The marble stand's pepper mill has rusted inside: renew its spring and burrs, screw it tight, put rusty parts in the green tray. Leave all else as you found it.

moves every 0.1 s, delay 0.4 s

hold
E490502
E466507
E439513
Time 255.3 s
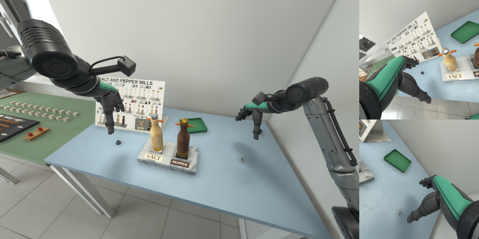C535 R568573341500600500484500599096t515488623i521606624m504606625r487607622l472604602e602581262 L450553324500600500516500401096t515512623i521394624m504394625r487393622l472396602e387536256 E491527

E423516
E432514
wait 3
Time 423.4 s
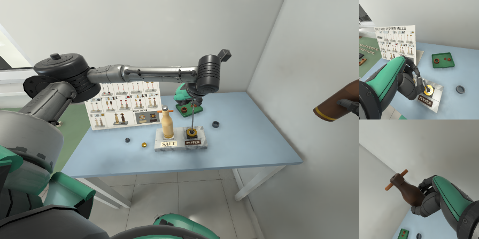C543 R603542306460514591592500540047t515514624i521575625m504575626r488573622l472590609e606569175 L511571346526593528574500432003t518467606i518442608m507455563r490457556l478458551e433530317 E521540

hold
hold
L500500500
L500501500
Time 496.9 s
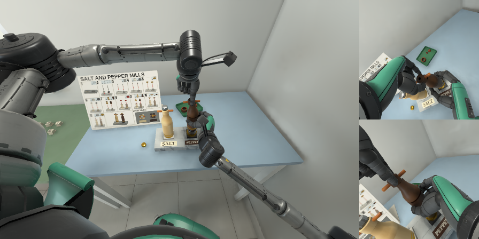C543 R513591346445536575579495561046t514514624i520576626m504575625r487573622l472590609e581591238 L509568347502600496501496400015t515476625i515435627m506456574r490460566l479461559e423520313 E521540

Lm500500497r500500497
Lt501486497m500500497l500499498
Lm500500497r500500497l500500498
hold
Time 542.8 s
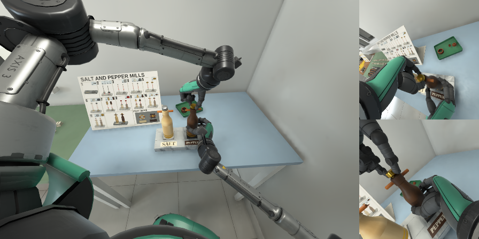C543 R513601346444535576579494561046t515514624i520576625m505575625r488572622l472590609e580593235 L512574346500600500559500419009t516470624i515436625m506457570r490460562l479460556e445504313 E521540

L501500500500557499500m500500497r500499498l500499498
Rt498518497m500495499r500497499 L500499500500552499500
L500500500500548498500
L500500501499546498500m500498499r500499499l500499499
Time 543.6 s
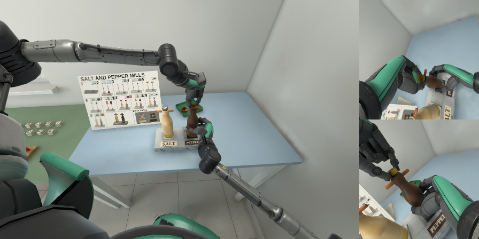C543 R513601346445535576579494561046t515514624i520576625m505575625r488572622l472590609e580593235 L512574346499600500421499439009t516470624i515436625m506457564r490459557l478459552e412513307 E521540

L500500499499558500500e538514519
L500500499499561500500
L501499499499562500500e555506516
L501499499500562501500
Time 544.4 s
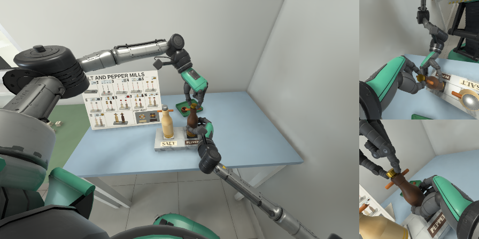C544 R513601345445535576579494561046t515514624i520576625m505575625r488572622l472590609e580593234 L512574346501600501430500571010t516470624i515436625m506455563r490457556l478458551e431525316 E521540

hold
Lt500487496i502512496
Lt499492498i501508498
Lt499494498i501506498
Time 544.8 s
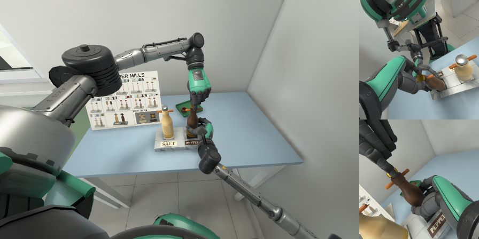C543 R513601346445535576579494561046t515514624i520576625m505575625r488572622l472590609e580593235 L512574346502600500490500600010t516470624i515436626m506455563r490457556l478458551e450526318 E521540

Lm500500501r500500501l501501501
hold
hold
L500499500500499500500t499494499i500505499
L500499500500496500500t500498500i500502500
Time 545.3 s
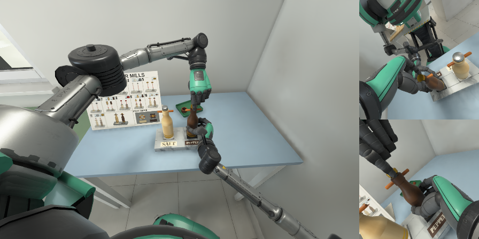C543 R513601346445535576579494561046t515514624i520576625m505575625r488572622l472590609e580593235 L512574346500600500495500600011t516471624i516435625m506455563r490457556l478458551e452526318 E521540

L500499500500485500500t500501500i500499500
L500500500500471500500t500501500
L499500500500456500500t500502500i500498500e456498498
L499500500500445499500t500502500i500497500
L500499500500440499500t500502500
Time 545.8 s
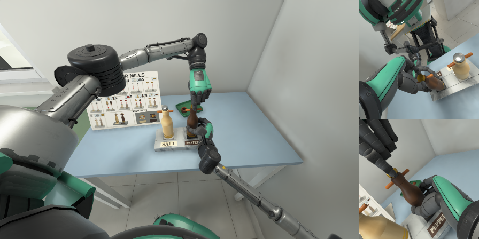C543 R513601346445535576579494561046t515514624i520576625m505575625r488572622l472590609e580593235 L512574346500600500491500600012t516472624i515435626m506455564r490457557l478459552e451526318 E521540

L500500500500439499500t500502500m500501501r500501501l500500501e441493483
L500500500500439499500i500499500m500501505r500500503
L500499500500441499500m500501507r500500504l501503503e458483481
L501499500500446499500m500501507r500501503l501502504e471479482
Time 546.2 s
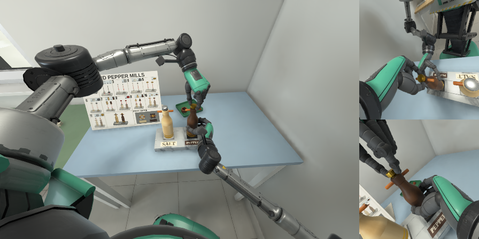C543 R513601346445535576579494561046t515514624i520576625m505575625r488572622l472590609e580593235 L512574346499600500434499575016t515474624i515432625m506455564r490457557l478459552e436526317 E521540

L501499500501451499500m500500502r499500502l500501503
L500501499501454499500m500500502r499500502l500500502
L500499500501456500500m500500502r500500502l500500502
L500500500500456500500r500500502e505487499
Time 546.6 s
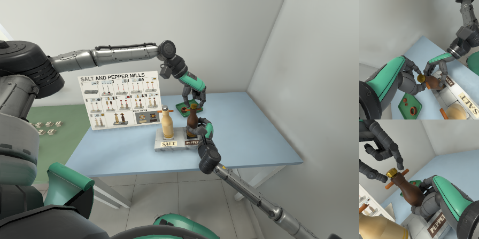C543 R513601346445535576579494561046t515514624i520576625m505575625r488572622l472590609e580593235 L512574346499600500400499502017t515476624i515431625m506456570r490458560l479461554e416522311 E521540

L500500500500454500500m500500502r500500502l500500502
L500500500500450500500
L500500501501445501500r500501501
L500500501501442501500r500501501e547482512
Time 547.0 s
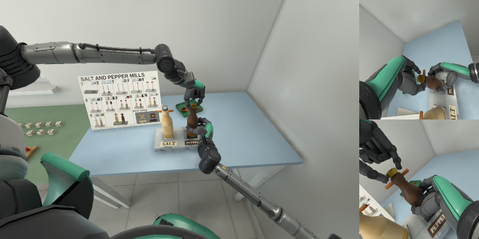C543 R513601346445535576579494561046t515514624i520576625m505575625r488572622l472590609e580593235 L512574346500600500418500442017t515476624i516431625m506457573r490458563l479461557e412514306 E521540

L500500501500440502500
L500499501500438502500r500501501
Ri501490499r499498500 L500500500500441502500e556497508
L500500499500450502500
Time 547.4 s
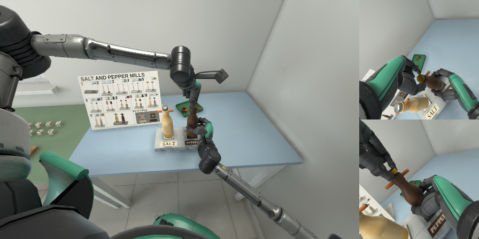C543 R513601346445535576579494561046t515514624i520576625m505575625r488572622l472590609e580593235 L512574346501600500476500403017t515476624i516431625m506457574r490459565l478461559e420509309 E521540

L499500499500462501500
L499500499500479501500
hold
hold
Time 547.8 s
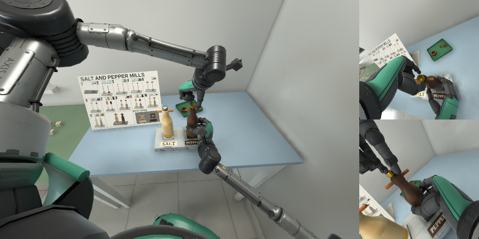C543 R513601346445535576579494561046t515514624i521576625m505575625r487572622l472590609e580593235 L512574346501600500554500416017t515476624i516431625m506457574r490460566l478461559e440505313 E521540

hold
Lt500499500i500501500
Lt500495500i500505500
hold
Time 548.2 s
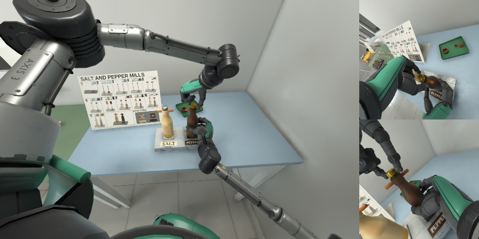C543 R513601346445535576579494561046t515514624i522576626m505575625r487572622l472590609e580593235 L511574346500600501574500433017t515476624i516431625m506457574r490460566l478461559e449506314 E521540

Lt500495500i500505500
Lt500501500
Lt500495499i500506499
Lt500489497i501511497m500500497r500500497l501500498
Lt501483495i502515495
Lm500500497r500500497l501499497
L500500500500510500500t501483495i502516495m500500497r500500497
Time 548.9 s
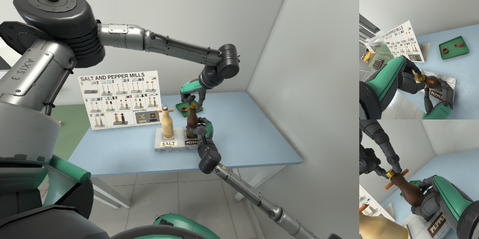C543 R513601346445535576579494561046t515514624i522576626m505575625r487572622l472590609e580593235 L511574346500600500574500433012t515473625i515435626m506457574r490460566l478461559e449506314 E521540

L500500500500524500500m500500497l501500498e482493497
Rt498518497i499489498r501497499 L500500500499540500500m500500497r500500497l500500498
L500500500499552500500
L500500500500559499500m500500497r500499497l500500498e445505492
L500500499500561499500
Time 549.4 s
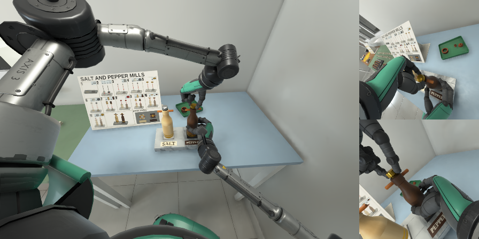C543 R513601346445535576579494561046t515514624i522576626m505575625r487572622l472590609e580593235 L512574346500600500571500429009t515471624i515437625m507457570r490460562l479460556e448506314 E521540

L501500499500560499500m500500497r500499498l500499498e448514488
L501500500500558499500
L500500500500555499500
L500500500500550499500i503516495m500499499r500499499l500499499
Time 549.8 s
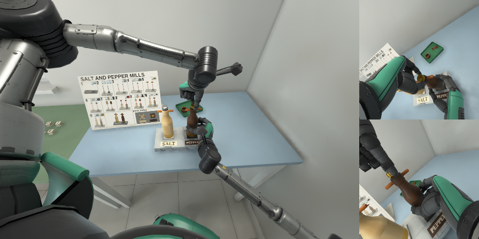C543 R513601346445535576579494561046t515514624i521576625m505575625r487572622l472590609e580593235 L512574346500600500513500401009t515471624i515436625m507456567r490460559l479460554e432505312 E521540

L500499500500547499500
L501499501499546499500
L501500501499545499500m500499499r499499499
L500500501500546499500
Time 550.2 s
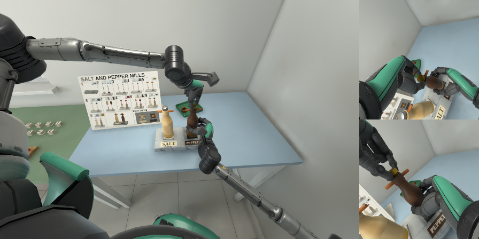C543 R513601346445535576579494561046t515514624i521576625m505575625r487572622l472590609e580593235 L512574346499600500437499422009t515471624i515436625m507456564r490459557l478459552e415512308 E521540

L500500500500551499500
L500500500500556499500e532513517
L500500499500560500500
L500499499500562500500
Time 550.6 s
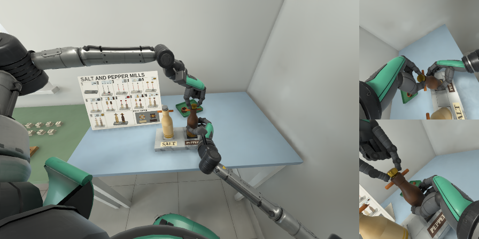C543 R513601346445535576579494561046t515514624i521576625m505575625r487572622l472590609e580593235 L512574346499600500403499475010t515471624i516437625m507455563r490458556l478458551e412519308 E521540

L500500499500562501500e559507515
L500500500500560501500
L500499499500553501500e555498505
L500499499500542501500
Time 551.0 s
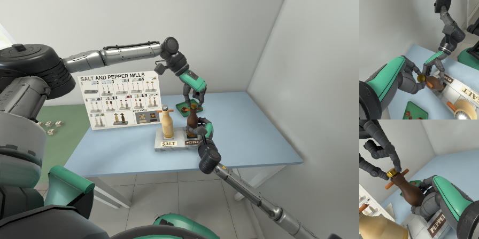C543 R513601346445535576579494561046t515514624i521576625m505575625r487572622l472590609e580593235 L512574346500600501412500547010t515471624i516437626m507455562r490458556l478458551e423524314 E521540

L500499500501524502500
L499499500501510502500
hold
hold
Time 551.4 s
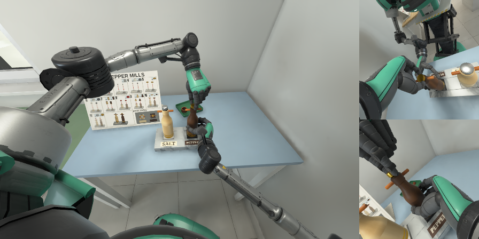C543 R513601346445535576579494561046t515514624i521576625m505575625r487571622l472590609e580593234 L512574346502600500474501596010t516471624i516437626m507455562r490458556l478458551e445527318 E521540

hold
hold
L500499500500499500500t501492498i501508498
L500500500500496500500t500501500i500501500
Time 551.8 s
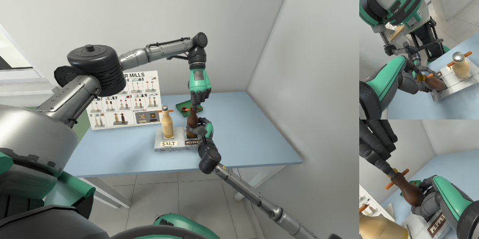C543 R513601346445535576579494561046t515514624i521576625m505575625r487571622l472590609e580593235 L512574345501600500495500600010t516471624i516437626m507455562r490458556l478458551e451526318 E521540

L500500500500485500500i500499500
L500500500500471500500t500501500i500498500e473499500
L500500500500455500500t500501500i500498500
L500499500500445500500t500502500i500497500
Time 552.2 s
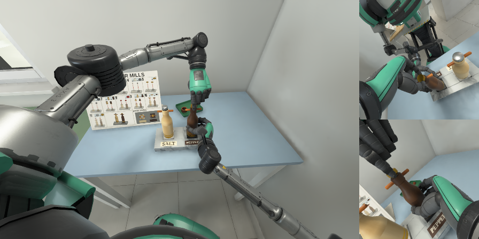C543 R513601346445535576579494561046t515514624i521576625m505575625r487571622l472590609e580593235 L512574345500600500495500600011t516471624i516436626m507455562r490458556l478458551e451526318 E521540

L500500500500440499500t500504500i500497500e441496489
L500499500500439499500
L500499500500439499500t500501500i500498500m500501503r500501502l500501502
L501499500500441499500m500502507r500501504l500501503e458485481
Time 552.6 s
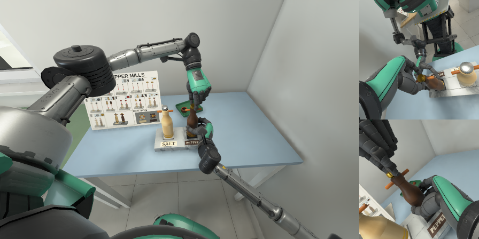C543 R513601346445535576579494561046t515514624i521576625m505575625r487571621l472590609e580593235 L512574346500600501460499591014t515473624i516434626m507455562r490458556l478458551e441526318 E521540

L501499500500446499500m500502507r501503505l501502506e471478482
L500499499500451499500m499501507r500501506l501501504
L500500499501454499500i499500500m499500505l500500503
L500500500501455499500m500500502r500499503l500500502
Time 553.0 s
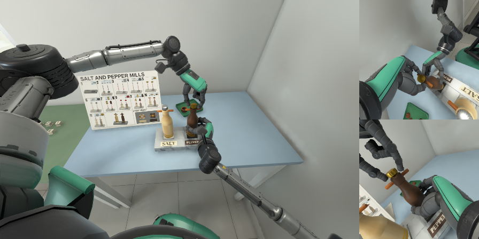C544 R513601346445535576579494561046t515514624i521576625m505575625r487571621l472590609e580593235 L512574346498600500405498531019t515477624i516431626m507455563r490458556l478459551e420524313 E521540

L500500500501455500500m500499502r500500502e506489500
L500500500500453501500r500500502
L501500500500449501500l501500501
L500499501501444501500e537482511
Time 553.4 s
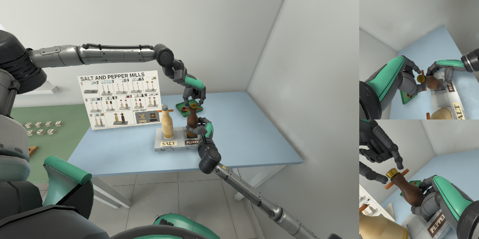C543 R513601346445535576579494561046t515514624i521576625m505575625r487571621l472590609e580593235 L512574346499600499408499462018t515476624i516430626m506457572r490460563l478460557e412516307 E521540

L500499501501441501500
L500499501501439501500e555485512
L500500500500439501500l500501501
Rt499518497r500498500 L500500500500442502500e555495507
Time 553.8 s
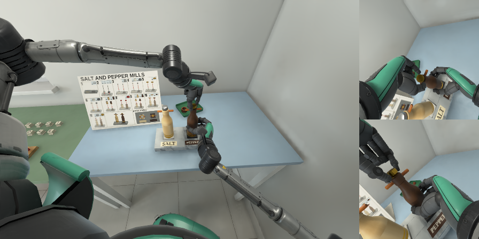C543 R513601346445535576579494561046t515514624i521576625m505575625r487571621l472590609e580593235 L512574346500600499450499413018t515476624i515430626m506456574r490460566l478460559e416512308 E521540

L499500499500451502500
L500499499500464502500
L500499499500481501500
L500501500500493501500
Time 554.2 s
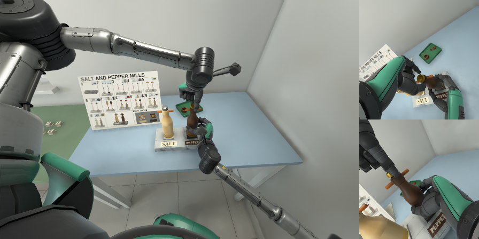C543 R513601346445535576579494561046t515514624i521576625m505575625r487571621l472590609e580593235 L512574346502600500530499405018t515476624i515430626m506456574r490460566l479461559e435506313 E521540

L499500500
hold
Lt500498500i500504500
L500500500t499495500i500507500
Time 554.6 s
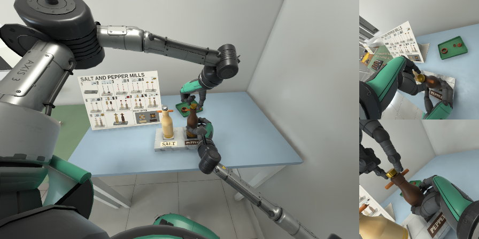C543 R513601346445535576579494561046t515514624i521576625m505575625r487572622l472590609e580593235 L512574346501600500574500432018t515476624i515430626m506456574r490460566l479461560e448507314 E521540

Li500507500
Lt500495500i501507500
Lt501498500i501505499
Lt501491498i502511497m500500498r500500499l500499498
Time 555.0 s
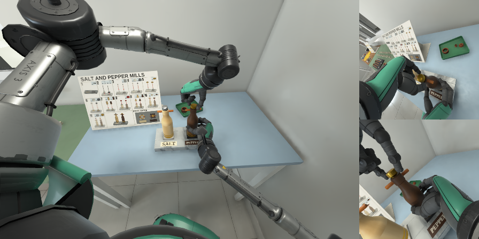C543 R513601346445535576579494561046t515514624i521576625m505575625r487572622l472590609e580593235 L512574346500600501574500433016t515475624i515432626m506456574r490460566l479461560e449507314 E521540

Lt501484495i502517494m500500497r500500497l501500497
Lt502481494i503519493m500500497l501500497
L500500500500501500500m500500497r500500497l501499497
L500500500500508500500m500500497r500500497l501500497
L500499500500517500500m500500497r500500497l500500498
L500500500500527500500m500500497r500500497l500500498
L500500500500534500500e472497497
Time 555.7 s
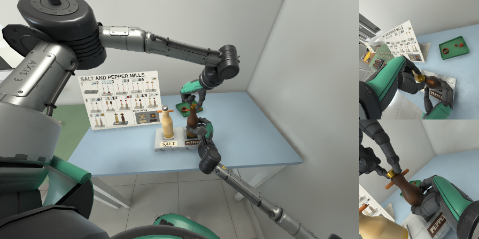C543 R513601346445535576579494561046t515514624i521576625m505575625r487572622l472590609e580593235 L512574346500600501574500433010t515471624i515437626m506456572r490460564l479461557e449507314 E521540

L500500500499538500500m500500497r500499497l500499498
L501500500499540499500
L501500500500540499500m500500497l500499498e463503493
L501500499500539499500
